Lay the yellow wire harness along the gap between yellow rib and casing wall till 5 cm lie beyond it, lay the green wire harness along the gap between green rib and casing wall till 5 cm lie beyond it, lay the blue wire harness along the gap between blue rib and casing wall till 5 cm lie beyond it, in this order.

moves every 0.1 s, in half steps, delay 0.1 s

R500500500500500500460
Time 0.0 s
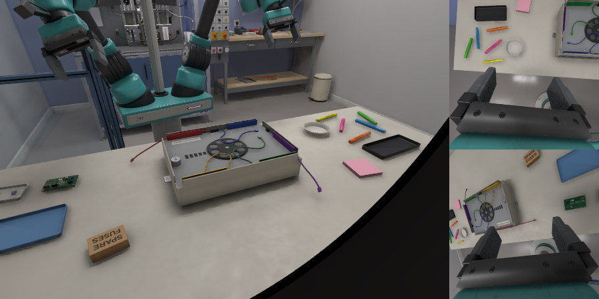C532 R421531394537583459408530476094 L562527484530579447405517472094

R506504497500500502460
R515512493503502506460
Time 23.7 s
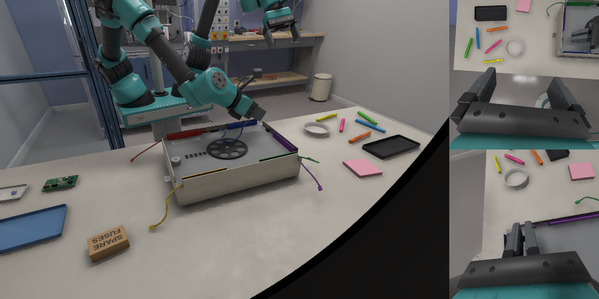C532 R536573428578556526532500405008 L562527484530579447405517472094

R517414546
R516418552
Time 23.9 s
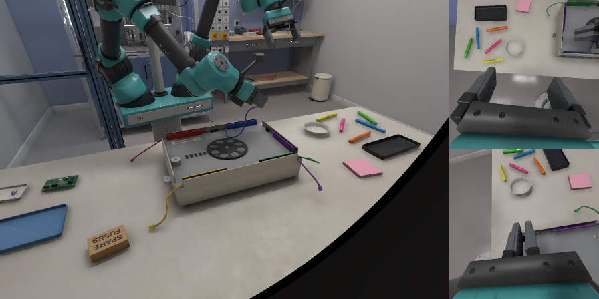C532 R538564432578556526532499405008 L562527484530579447405517472094

R519420555
R518422553
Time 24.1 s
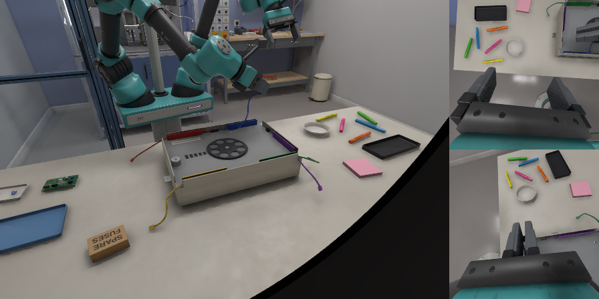C532 R540555438578556526532499405008 L562527484530579447405517472094

R518426550
R514438540
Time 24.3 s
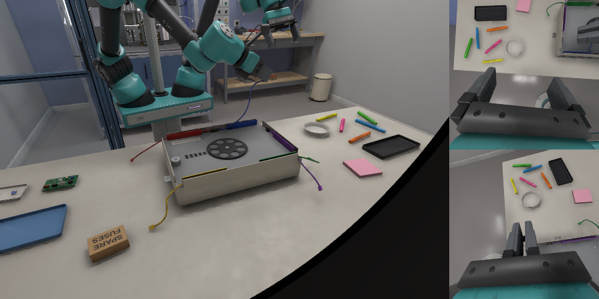C532 R542546444578556526532499405008 L562527484530579447405517472094

R512454532
R508468521
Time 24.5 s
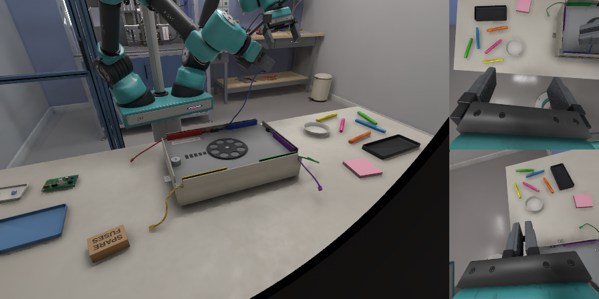C532 R543540448578556526532499405008 L562527484530579447405517472094

R504486511
hold
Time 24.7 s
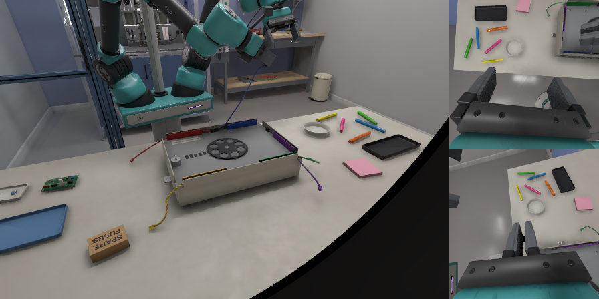C532 R544537450578556527532500405008 L562527484530579447405517472094

R500500500
R500500500500500502500
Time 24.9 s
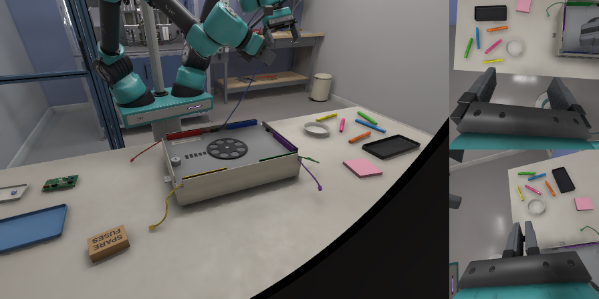C532 R544537450578556527533500405008 L562527484530579447405517472094

hold
hold
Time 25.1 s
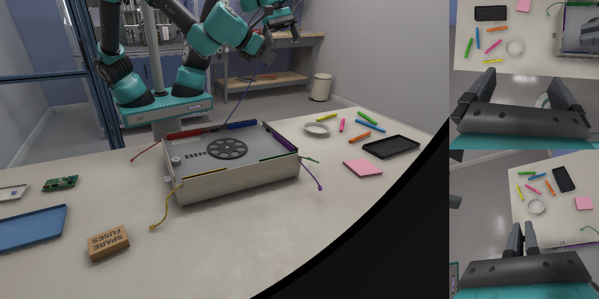C532 R544537450578557527533500405008 L562527484530579447405517472094

hold
R515514503
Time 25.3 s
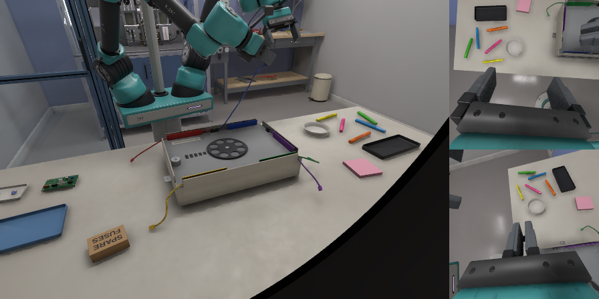C532 R544537450578557527533500405008 L562527484530579447405517472094

R532530506502500498500
R547546509
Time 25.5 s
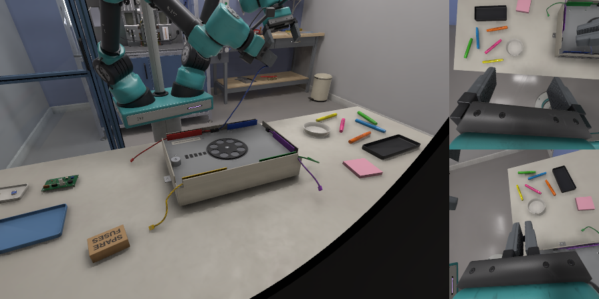C532 R546539450578557527533500405008 L562527484530579447405517472094

R557558511
R559572511500500498500
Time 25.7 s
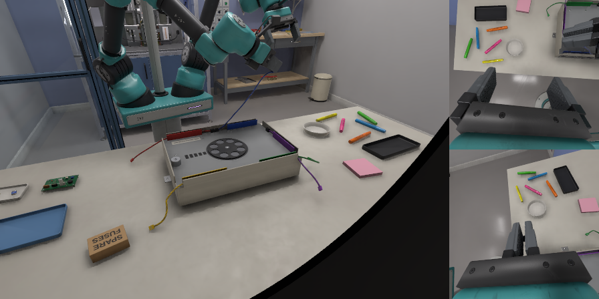C532 R552545451578556527533500406008 L562527484530579447405517472094

R554578508
R546582507499502496500
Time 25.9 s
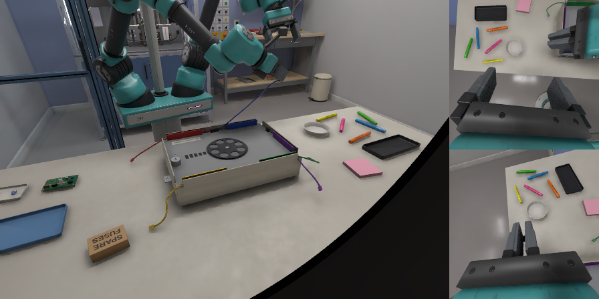C532 R558553452578555528533500406008 L562527484530579447405517472094

R540580505
R531580502502500498500
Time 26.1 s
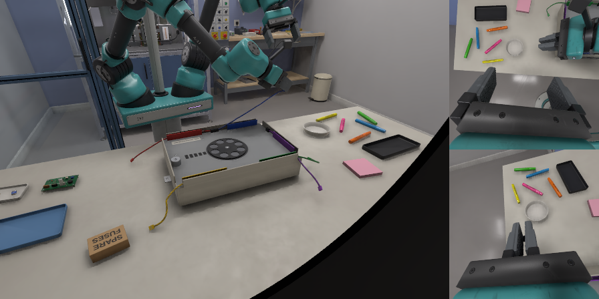C532 R562562453579555527532500405008 L562527484530579447405517472094

R525576501
R518562499
